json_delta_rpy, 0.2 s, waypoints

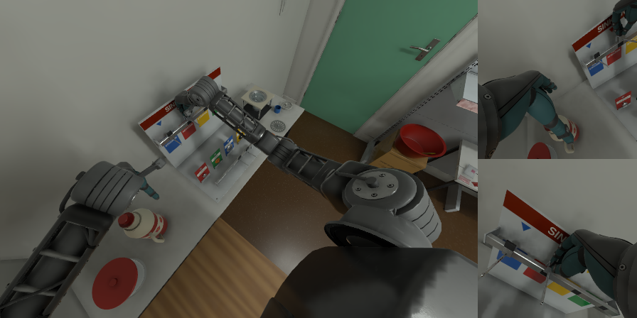R 696 -313 347, 18 0 -98, 98 0 18, 1, tips 15 41 124, 24 56 126, 7 57 125, -10 42 56. L 522 -1 422, 0 0 -100, -100 0 0, 96, tips 15 12 123, 21 -106 124, 4 -106 125, -13 -107 122. Camera 200 -51 872, 29 -37 -88, -79 -61 0

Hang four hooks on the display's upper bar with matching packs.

{"right": {"position": {"x": 8.7, "y": 0.5, "z": -1.5}, "rotation": {"roll": -0.1, "pitch": -0.4, "yaw": 0.0}, "grip": 0.00, "thumb": {"thumb_x": 1.3, "thumb_y": 13.2, "thumb_z": -5.4}, "index": {"index_x": -1.3, "index_y": -5.8, "index_z": -2.7}, "middle": {"middle_x": -0.6, "middle_y": -6.5, "middle_z": -2.8}, "ring": {"ring_x": 0.0, "ring_y": -0.4, "ring_z": 0.7}}, "left": {"position": {"x": -0.6, "y": -0.1, "z": -0.3}, "rotation": {"roll": -0.1, "pitch": 0.1, "yaw": 0.0}}}
